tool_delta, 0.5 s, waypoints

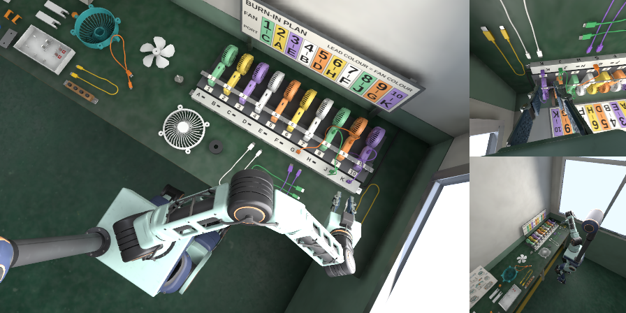R 348 1079 72, 32 71 62, -92 8 38, 30. Base. Camera 1232, -1 98 20, 100 1 0

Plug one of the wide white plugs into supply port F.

R550478558499473509500 B500500500
